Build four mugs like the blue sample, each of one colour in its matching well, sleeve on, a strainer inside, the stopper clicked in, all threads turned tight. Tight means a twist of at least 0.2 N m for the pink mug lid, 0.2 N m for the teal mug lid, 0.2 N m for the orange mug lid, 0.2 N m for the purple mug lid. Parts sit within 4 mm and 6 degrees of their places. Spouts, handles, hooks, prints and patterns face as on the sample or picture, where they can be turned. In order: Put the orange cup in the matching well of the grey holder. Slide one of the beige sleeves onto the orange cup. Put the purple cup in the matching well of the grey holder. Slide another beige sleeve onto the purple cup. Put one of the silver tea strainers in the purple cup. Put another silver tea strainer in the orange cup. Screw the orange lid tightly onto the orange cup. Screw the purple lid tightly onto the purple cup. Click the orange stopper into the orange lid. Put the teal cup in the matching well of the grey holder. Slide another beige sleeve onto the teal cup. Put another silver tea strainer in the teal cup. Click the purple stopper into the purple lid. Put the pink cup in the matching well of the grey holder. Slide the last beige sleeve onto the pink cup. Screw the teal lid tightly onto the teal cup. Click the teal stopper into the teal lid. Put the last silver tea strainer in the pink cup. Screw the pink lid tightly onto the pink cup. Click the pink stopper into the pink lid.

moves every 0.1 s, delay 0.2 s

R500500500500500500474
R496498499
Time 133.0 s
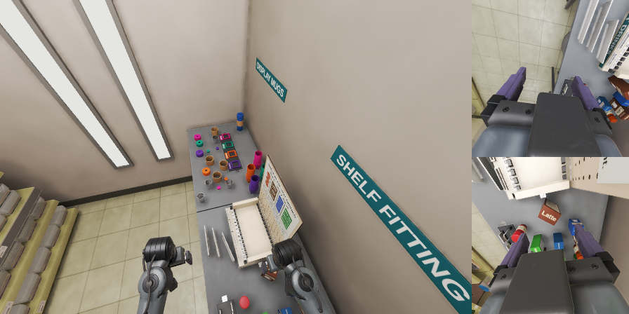C549 R540706283500600500597500526094e575656199 L442700283500600500597500526094e447657193 E485548

R490494497
R483489494500499500500
R476485491500498500500
R476489492
R481497494500499500500
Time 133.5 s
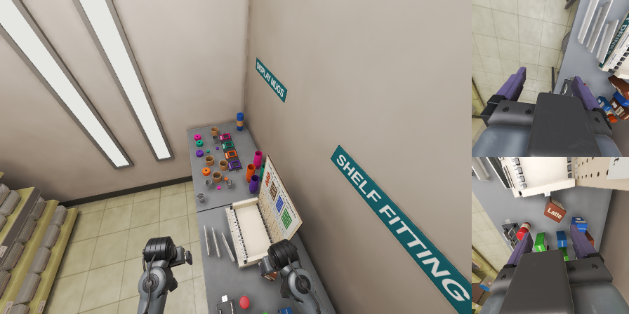C549 R534702281500600500596500527070e576656200 L442700283500600500597500526094e447657193 E485548

R489501497
R496501499
hold
hold
hold
B502501500
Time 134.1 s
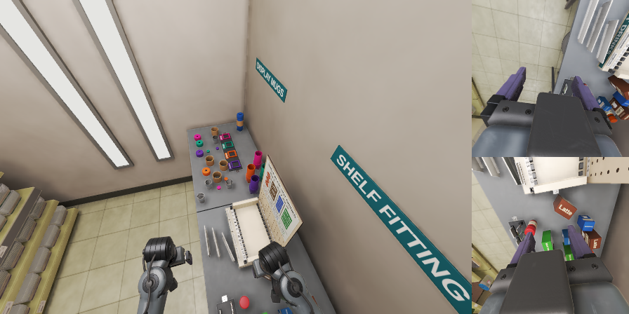C549 R527701278500600500596500528068e577656203 L442700283500600500597500526094e447657193 E485548

B507502499
B514504498
R500500501 B521507497
B527509496
B533511495
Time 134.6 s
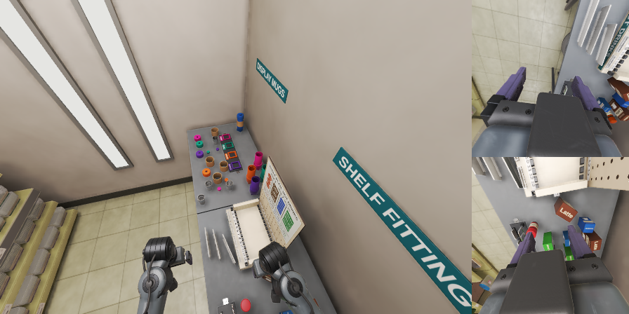C548 R525701284500600500596500528068e575656208 L440701288500600500597500525094e445657198 E485548

B539513494
B545515493
B550516493
B554518492
B558519491
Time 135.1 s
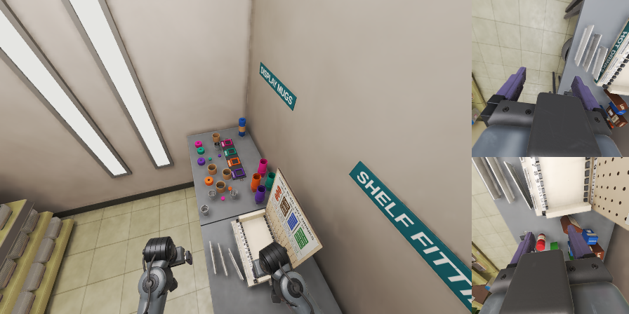C549 R532702280500600500596500527068e582657202 L446701286500600500597500525094e451658194 E485548

B561520491
B564521491
B566521490
B567522490
B567522490
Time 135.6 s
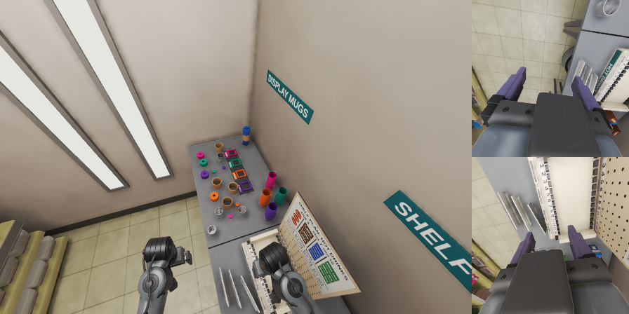C548 R528702284500600500596500528068e579657206 L442701288500600500597500526094e449658195 E485548

B567522490
B566521490
B565521491
B563520491
B560519491
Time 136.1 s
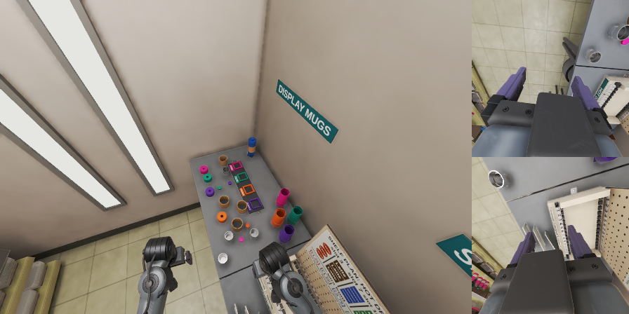C548 R523699288500600500596500527068e574653210 L437698294500600500597500525094e443654201 E485548

B556518492
B552517492
B547516493
B542514494
B536512495
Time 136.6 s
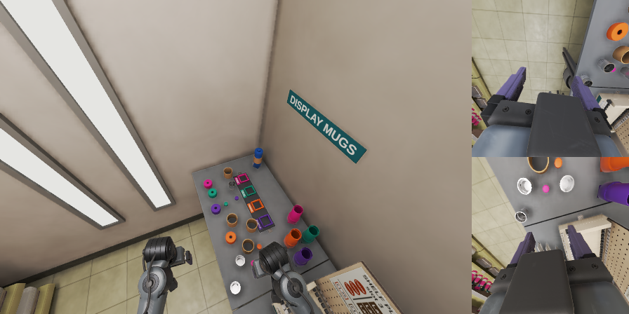C548 R526700284500600500596500527068e577655206 L441699290500600500597500525094e446655197 E485548

B530510495
B524508496
B518506497
B511504499
hold
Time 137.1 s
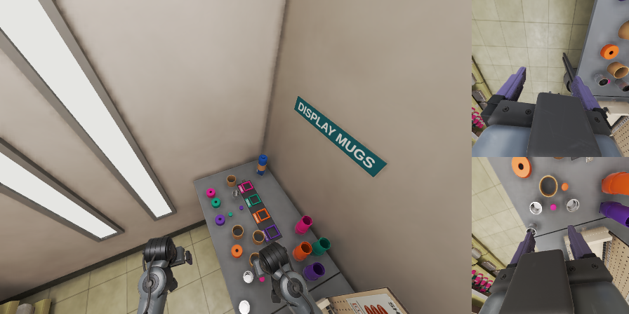C548 R532703284500600500596500528068e582658207 L447702288500600500597500526094e452659197 E485548

hold
hold
hold
hold
R500502500 L500502500
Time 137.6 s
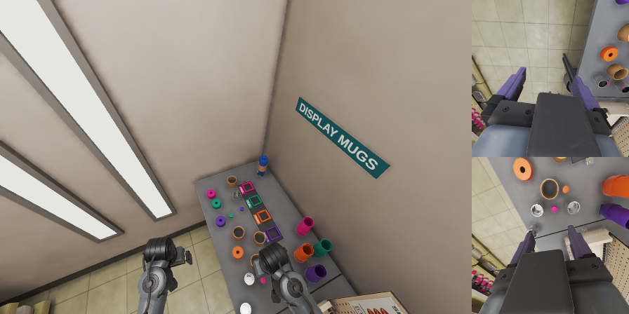C548 R527703279500600500596500527068e576658203 L442702284500600500597500525094e446658194 E485548

R500509500e500509500 L500509500e500509500
R500517500e500518500 L500517500e500518500
R500523499e500522500 L500523499e500522500
R500524500e500521499 L500524500e500521500
R500524500e500521500 L500524500e500521500
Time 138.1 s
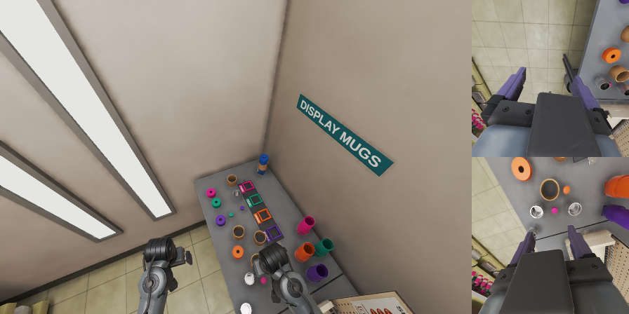C548 R528703282500600500596500527068e577656206 L442702287500600500597500525094e446657197 E485548

R500519500e500521500 L500519500e500521500
R500510500e500517501 L500510500e500517501
hold
hold
hold
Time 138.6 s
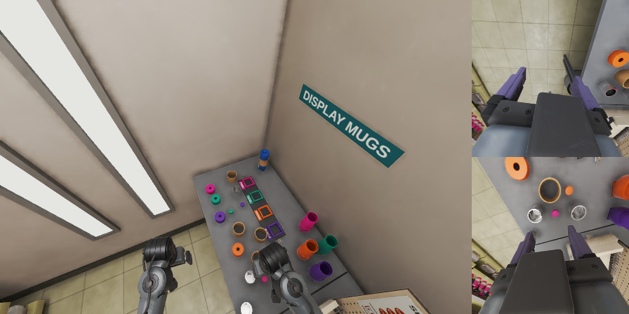C548 R527702281500600500596500527068e576657205 L442701286500600500597500525094e445658196 E485548

hold
hold
R507501503501499501500
R516500508503498501500
R528499513505497501500
R537499517506495502500
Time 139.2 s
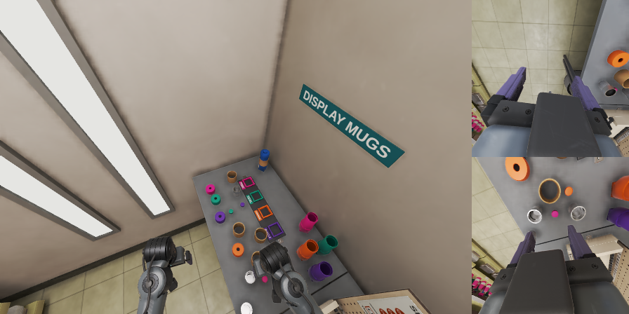C548 R528702281499600501596500528068e576657204 L442701286500600500597500525094e445658196 E485548

R543500519505494502500
R546500520503494501500
R548499522502494500500
R549499521501494499500
R549499520499494499500
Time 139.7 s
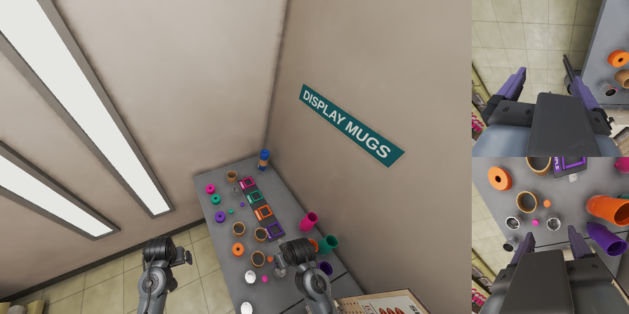C548 R548702290496600509593501537068e569656197 L442701286500600500597500525094e445658196 E485548

R548499520498494499500
R545501519497494498500
R541503516495495496500
R529506510495496496500
R517508506496497497500
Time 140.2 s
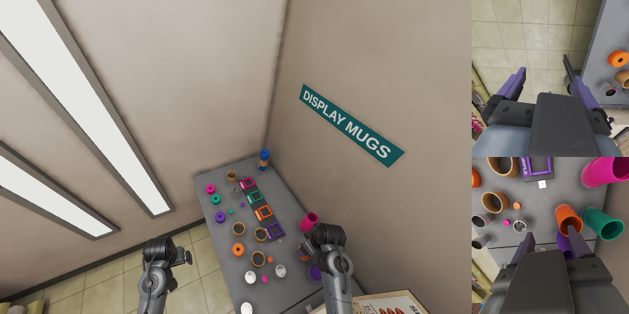C548 R574702301496600506588501547068e559658209 L442701286500600500597500525094e445658196 E485548

R507506502
hold
hold
hold
R499506501
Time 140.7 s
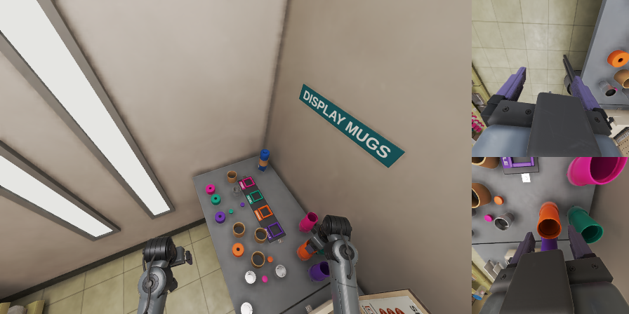C548 R584704304500600500586500551068e565658216 L442701286500600500597500525094e445658196 E485548

R498513501
R498520501
R498525500
R499521500
R500514500
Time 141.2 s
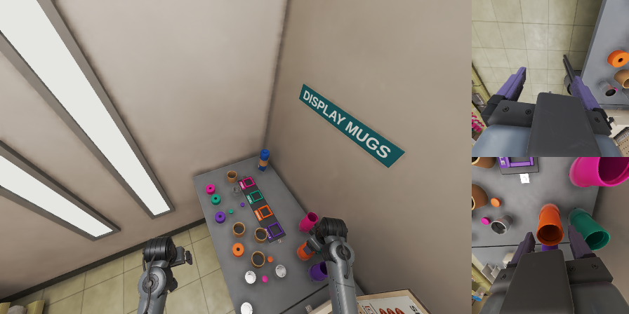C548 R583711304500600500586500551068e565658216 L442701286500600500597500525094e445658196 E485548

R500507501500500500500
R500502500
hold
R500500500500500500481
R500500500
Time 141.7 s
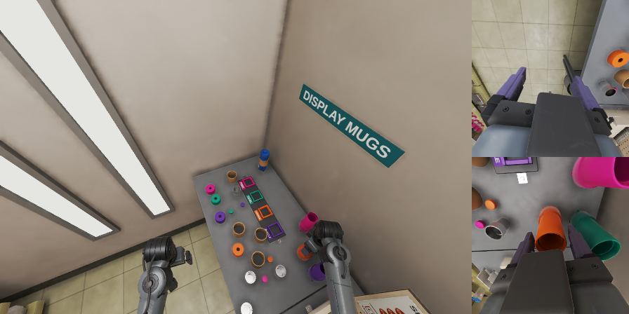C548 R583717304500600500586500551068e566658216 L442701286500600500597500525094e445658196 E485548

hold
hold
hold
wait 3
R498492502
R496485506
